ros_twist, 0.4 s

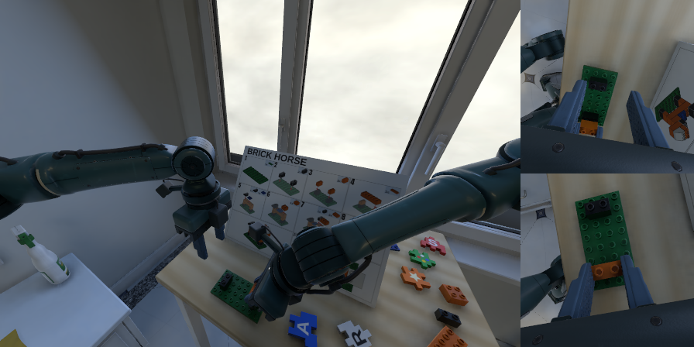R 326 23 53, 21 45 -87, 90 -43 -1, 30. L 385 126 123, 0 0 -100, 90 -43 0, 46. Base. Camera 120 4 448, 88 4 -48, 4 -100 0

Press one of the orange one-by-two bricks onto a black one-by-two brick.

right_twist: {linear: {x: 0.001, y: 0.000, z: -0.011}, angular: {x: 0.00, y: 0.00, z: 0.00}}
right_gripper: {position: 0.000}
left_twist: {linear: {x: 0.000, y: 0.000, z: 0.000}, angular: {x: 0.00, y: 0.00, z: 0.00}}
left_gripper: {position: 0.046}
cmd_vel: {linear: {x: 0.000, y: 0.000}, angular: {z: 0.000}}
